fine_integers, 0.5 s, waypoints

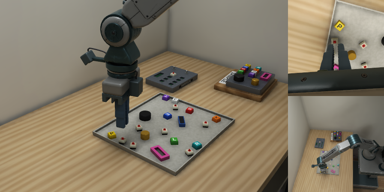R 560 237 884, -1 0 -100, 32 -95 -1, 8. Base. Camera 81 780 1318, 54 -71 -45, -79 -62 2
55954,23661,88364,-30960,-5004,93,771,0,0,0

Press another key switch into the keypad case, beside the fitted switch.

55838,23855,87341,-30993,-4801,62,885,0,0,-4
